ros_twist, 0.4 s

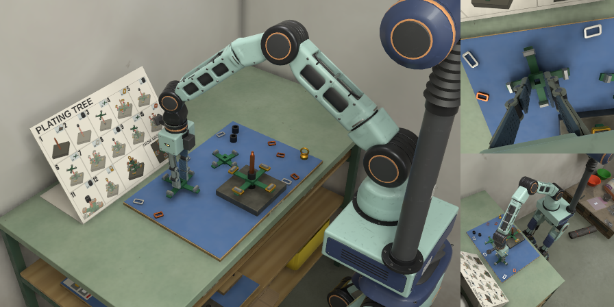R 602 111 51, 0 0 -100, 13 -99 0, 27. Base. Camera -315 1052 1156, 48 -62 -61, -79 -61 0

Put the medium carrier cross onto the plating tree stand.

twist: {linear: {x: -0.098, y: -0.064, z: 0.162}, angular: {x: 0.00, y: 0.00, z: -0.09}}
gripper: {position: 0.022}
cmd_vel: {linear: {x: 0.000, y: 0.000}, angular: {z: 0.000}}
